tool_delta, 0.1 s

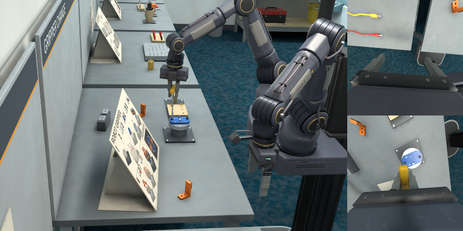R 33 722 1698, 0 100 1, 98 0 -21, 17. L 278 715 1072, 0 100 0, -11 0 99, 110. Base. Camera 921, 2 43 90, 100 -5 0

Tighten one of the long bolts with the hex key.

R500500500500500500484 L500500500500500500500 B500500500
